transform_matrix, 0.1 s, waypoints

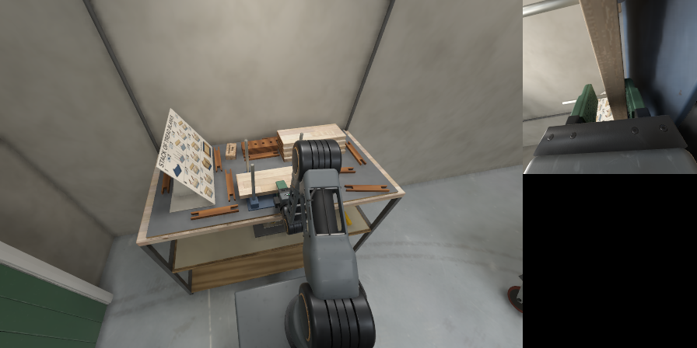R 543 -43 72, 100 1 -6, -6 -1 -100, 44. Base. Head -12 46. Camera 19 150 727, 68 -14 -72, -20 -98 0
matrix: 0.012 -0.064 0.998 0.543 -1.000 -0.010 0.011 -0.043 0.009 -0.998 -0.064 0.072; gripper: 0.044
base: 0.000 0.000 0.000
head: -0.203 0.798

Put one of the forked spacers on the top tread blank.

matrix: 0.011 -0.053 0.999 0.528 -1.000 -0.003 0.011 -0.043 0.003 -0.999 -0.053 0.072
base: -0.001 0.000 0.000
